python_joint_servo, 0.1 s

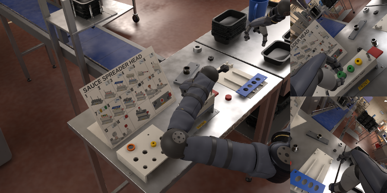R joints 133 74 -96 115 89 -90 45, 459 -341 246, 1 0 -100, 100 -8 1, 70, tips 15 4 125, 24 89 126, 6 89 126, -10 41 66, -21 39 60. L joints 107 39 -87 115 76 -80 65, 505 82 155, -1 0 -100, -97 24 1, 16, tips 15 -31 124, 24 -61 125, 6 -62 125, -10 -42 56, -22 -41 51. Torso joints 625. Base. Camera -92 907 1070, 56 -51 -66, -73 -68 -9
right.servo_j([2.319, 1.291, -1.682, 2.015, 1.550, -1.578, 0.790])
right.gripper.move(0.070)
right.move_thumb(0.015, 0.004, 0.125)
right.move_index(0.024, 0.089, 0.126)
right.move_middle(0.006, 0.089, 0.126)
right.move_ring(-0.010, 0.041, 0.066)
right.move_little(-0.021, 0.039, 0.060)
left.servo_j([1.875, 0.683, -1.512, 2.014, 1.324, -1.405, 1.131])
left.gripper.move(0.016)
left.move_thumb(0.015, -0.031, 0.124)
left.move_index(0.024, -0.061, 0.125)
left.move_middle(0.006, -0.062, 0.125)
left.move_ring(-0.010, -0.042, 0.056)
left.move_little(-0.022, -0.041, 0.051)
torso.move(0.625)
base.move(0.000, 0.000, 0.000)

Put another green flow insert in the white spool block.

right.gripper.move(0.071)
right.move_thumb(0.015, 0.003, 0.124)
left.servo_j([1.869, 0.682, -1.514, 2.014, 1.320, -1.401, 1.134])
left.gripper.move(0.001)
left.move_thumb(0.016, -0.044, 0.120)
left.move_index(0.023, -0.054, 0.123)
left.move_middle(0.005, -0.056, 0.123)
left.move_ring(-0.011, -0.042, 0.056)
left.move_little(-0.021, -0.041, 0.051)
